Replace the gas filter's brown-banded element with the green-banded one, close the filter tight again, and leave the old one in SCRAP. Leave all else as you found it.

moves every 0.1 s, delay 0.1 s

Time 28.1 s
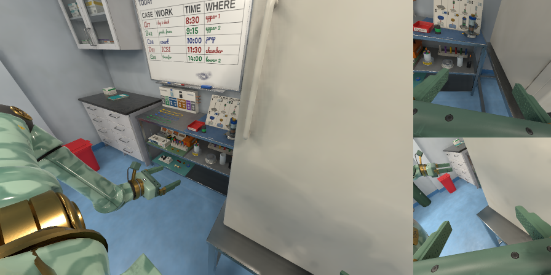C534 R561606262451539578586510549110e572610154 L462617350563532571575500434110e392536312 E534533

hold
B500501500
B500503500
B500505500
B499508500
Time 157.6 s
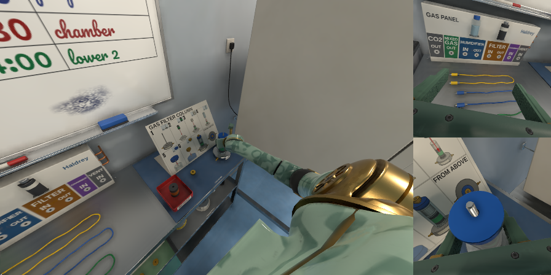C541 R524640405484561578598500520057e580600307 L370615231453532582587500550110e384534152 E463540

R501501499500504499500
hold
R500501500499499500500
R499501500499496500500
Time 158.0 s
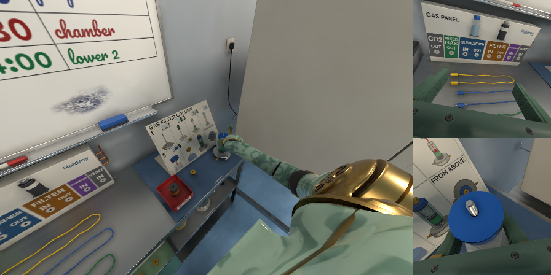C541 R525640404487561578599500516057e579601307 L370615231453532582587500550110e384534152 E463540

R499500499
R499501498500501500500
R499501499500504500500
hold
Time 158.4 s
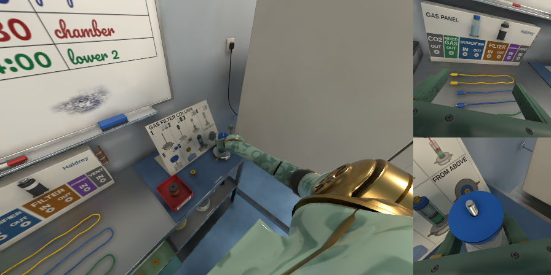C541 R524640404486561578598500518057e580600307 L370615231453532582587500550110e384534152 E463540

R499501500499499500500
R498500501500497500500
R499500501500497500500
R500501500500500500500
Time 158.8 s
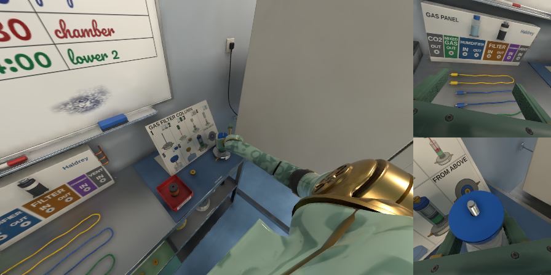C541 R524640404485561578598500519057e579600307 L370615231453532582587500550110e384534152 E463540

R500501501500503500500
R501501501500503500500
R501500501500500500500
R501500501500498500500
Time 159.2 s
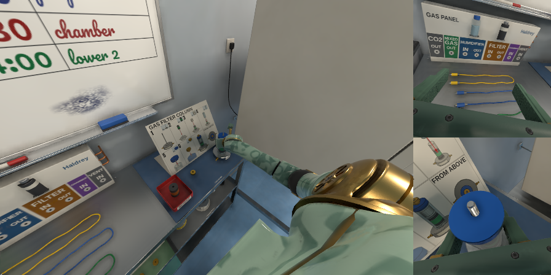C541 R524640405487561578599500517057e579600307 L370615231453532582587500550110e384534153 E463540

R501501501500497500500
R502501500500499499500
R503501499500503499500
R502501499500504500500
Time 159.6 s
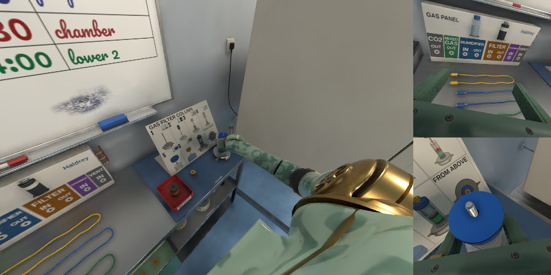C541 R525640405485561578598500519057e580599308 L370615231453532582587500550110e384534153 E463540

R501501499
R500501499500498499500
R499500498500496499500
R499500498
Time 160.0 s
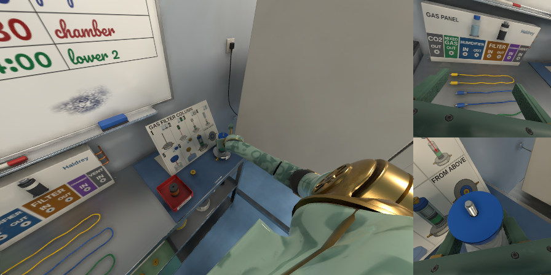C541 R525640404486561578598500518057e580600307 L370615231453532582587500550110e384534152 E463540

R499501498499501500500
R499501499499504500500
R498501499
R498501499500499500500
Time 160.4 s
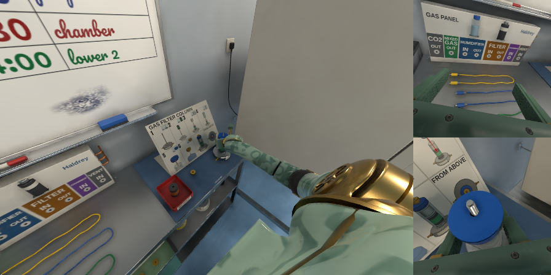C541 R524640404487561578599500516057e579600307 L370615231453532582587500550110e384534152 E463540

R497500499500496500500
R498501500
R498501501499500500500
R499500501500503500500
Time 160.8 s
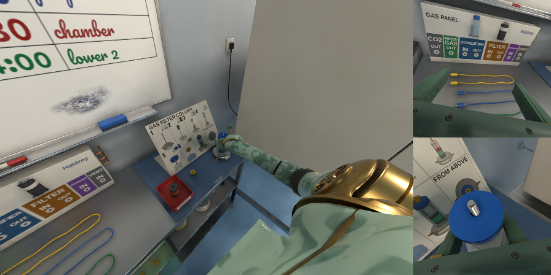C541 R524640404485561578598500519057e580600308 L370615231453532582587500550110e384534153 E463540

R499500501500503500500
R498501502500500500500
R499501502500497500500
R500500501500497500500
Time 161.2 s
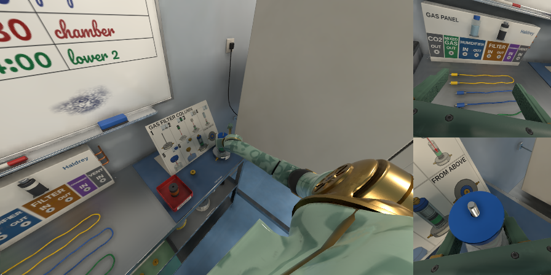C541 R524640405486561578598500517057e579600308 L370615231453532582587500550110e384534153 E463540

R500500502500499500500
R501501502500503500500
R502501501
R502501501
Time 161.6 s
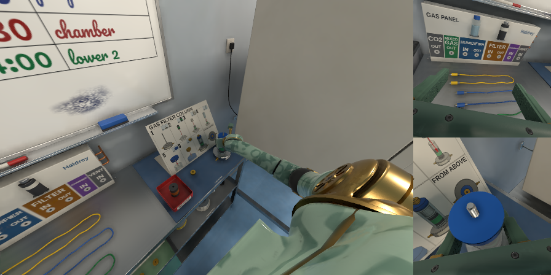C541 R524640405487561578599500517057e579600308 L370615231453532582587500550110e384534153 E463540

R502500501500498500500
R502500500500497500500
R503501499
R502501499500502499500
